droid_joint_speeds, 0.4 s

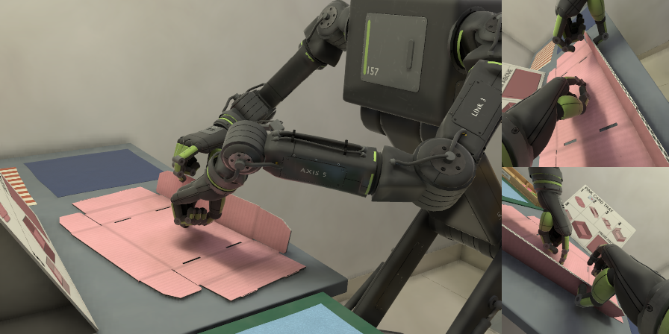R joints 24 38 -46 121 0 -57 49, 500 -111 56, 45 12 -89, 85 24 46, 27, tips 16 18 107, 16 76 108, 6 44 74, -10 40 66, -21 39 60. L joints 53 17 -52 72 72 -67 -40, 540 15 8, 0 -3 -100, -24 97 -3, 0, tips 33 -78 94, 29 -111 121, 5 -40 64, -10 -37 58, -22 -38 55. Torso joints 372. Base. Camera 981 828 438, -53 -79 -31, -84 54 3

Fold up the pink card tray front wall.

[0.08, -0.06, 0.00, -0.11, 0.05, 0.02, -0.04, 0.73, 0.000, 0.000, 0.000, 0.000, 0.000, 0.000, 0.000, 0.000, 0.000, 0.000, 0.000, 0.000, 0.000, 0.000, 0.000, 0.00, 0.00, 0.00, 0.00, 0.00, 0.00, 0.00, 1.00, 0.000, 0.000, 0.000, 0.001, 0.003, -0.001, 0.000, 0.000, 0.000, 0.000, 0.000, 0.000, 0.000, 0.000, 0.000, 0.000, 0.000, 0.000, 0.000]
